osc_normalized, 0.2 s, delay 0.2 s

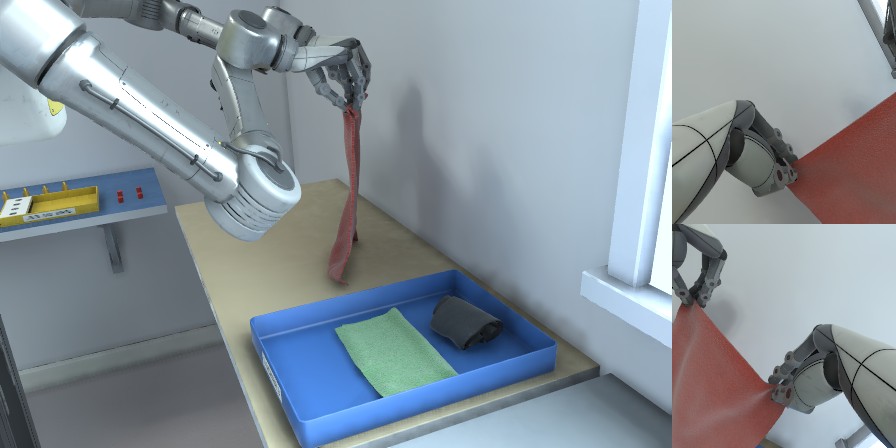R 625 10 376, 45 -2 -89, 89 -5 45, 0, tips 17 39 135, 29 54 136, 9 55 137, -11 51 132. L 729 199 374, 38 -25 -89, -74 50 -45, 1, tips 16 -34 134, 25 -51 134, 5 -52 136, -11 -51 131. Base. Camera 198 -1016 571, 32 87 -37, 93 -37 -6

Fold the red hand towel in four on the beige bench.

[0.002, 0.003, 0.042, 0.004, -0.012, 0.000, 1.00, 0.000, 0.000, 0.000, 0.000, 0.000, 0.000, 0.000, 0.000, 0.000, 0.000, 0.000, 0.000, 0.000, 0.003, 0.042, -0.001, -0.016, 0.001, 1.00, 0.000, 0.000, 0.000, 0.000, 0.000, 0.000, 0.000, 0.000, 0.000, 0.000, 0.000, 0.000, 0.000, 0.000, 0.000]
